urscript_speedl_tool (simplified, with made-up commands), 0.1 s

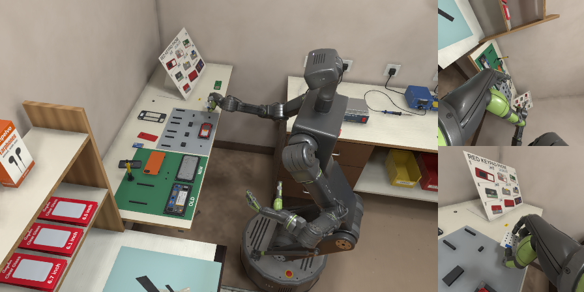R -39 1119 1468, -52 81 26, -2 -32 95, 23, tips 17 21 107, 17 72 108, 6 45 62, -10 42 56, -22 42 51. L 182 927 730, -19 -28 94, 94 -32 10, 96, tips 15 12 123, 21 -106 124, 4 -106 125, -13 -107 122, -28 -104 102. Base. Camera 1193, 1 70 71, 100 -2 0

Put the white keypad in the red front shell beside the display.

right: speedl(in_tool([0.001, -0.005, -0.006, 0.00, 0.00, 0.00]), a=5)
right: rq_move(233)
right: set_thumb([0.000, 0.000, 0.000])
right: set_index([0.000, 0.000, 0.000])
right: set_middle([0.000, 0.000, 0.000])
right: set_ring([0.000, 0.000, 0.000])
right: set_little([0.000, 0.000, 0.000])
left: speedl(in_tool([0.001, 0.001, -0.008, 0.00, 0.00, 0.00]), a=5)
left: rq_move(0)
left: set_thumb([0.000, 0.000, 0.000])
left: set_index([0.000, 0.000, 0.000])
left: set_middle([0.000, 0.000, 0.000])
left: set_ring([0.000, 0.000, 0.000])
left: set_little([0.000, 0.000, 0.000])
set_base([-0.093, 0.239, 0.01])
